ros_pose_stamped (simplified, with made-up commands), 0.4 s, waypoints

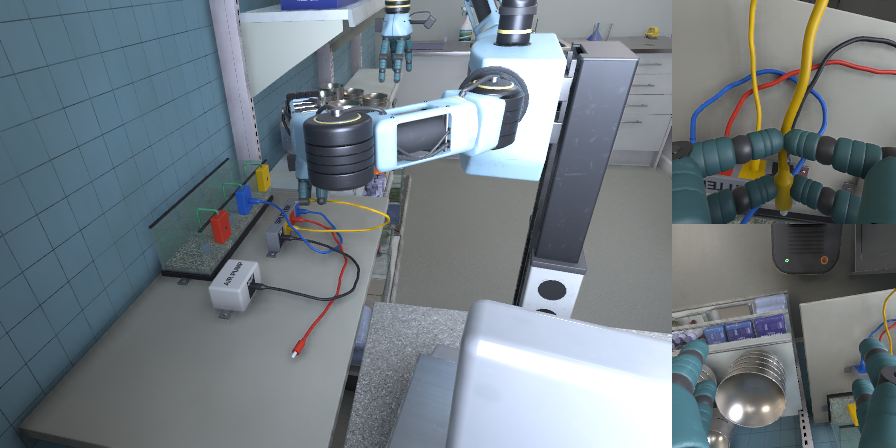R 317 -141 1246, 0 0 -100, 0 100 0, 112, tips 19 -66 131, 19 66 131, -19 66 131, -19 -66 131. L 409 196 1018, -4 0 -100, -32 95 1, 0, tips 19 7 107, 19 -8 108, -19 -11 107, -19 11 107. Base. Camera 51 945 1465, 33 -79 -51, -93 -36 -5
right_pose: {position: {x: 0.3170, y: -0.1405, z: 1.2455}, orientation: {x: 0.000, y: -1.000, z: 0.001, w: 0.000}}
right_gripper: {position: 0.1117}
right_thumb: {thumb_x: 0.0186, thumb_y: -0.0659, thumb_z: 0.1312}
right_index: {index_x: 0.0186, index_y: 0.0657, index_z: 0.1312}
right_middle: {middle_x: -0.0186, middle_y: 0.0657, middle_z: 0.1312}
right_ring: {ring_x: -0.0186, ring_y: -0.0657, ring_z: 0.1312}
left_pose: {position: {x: 0.4092, y: 0.1959, z: 1.0184}, orientation: {x: 0.164, y: -0.986, z: -0.001, w: 0.018}}
left_gripper: {position: 0.0000}
left_thumb: {thumb_x: 0.0186, thumb_y: 0.0068, thumb_z: 0.1074}
left_index: {index_x: 0.0186, index_y: -0.0076, index_z: 0.1079}
left_middle: {middle_x: -0.0186, middle_y: -0.0111, middle_z: 0.1071}
left_ring: {ring_x: -0.0186, ring_y: 0.0110, ring_z: 0.1068}
base: {forward: 0.0000, left: 0.0000, turn_left: 0.000}

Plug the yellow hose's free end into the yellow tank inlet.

right_pose: {position: {x: 0.3172, y: -0.1412, z: 1.2453}, orientation: {x: 0.000, y: -1.000, z: 0.000, w: 0.000}}
left_pose: {position: {x: 0.5026, y: 0.0852, z: 1.0149}, orientation: {x: 0.092, y: -0.996, z: 0.003, w: 0.015}}
left_thumb: {thumb_x: 0.0185, thumb_y: -0.0057, thumb_z: 0.0963}
left_index: {index_x: 0.0186, index_y: 0.0115, index_z: 0.0895}
left_middle: {middle_x: -0.0186, middle_y: 0.0080, middle_z: 0.0902}
left_ring: {ring_x: -0.0186, ring_y: -0.0077, ring_z: 0.0902}
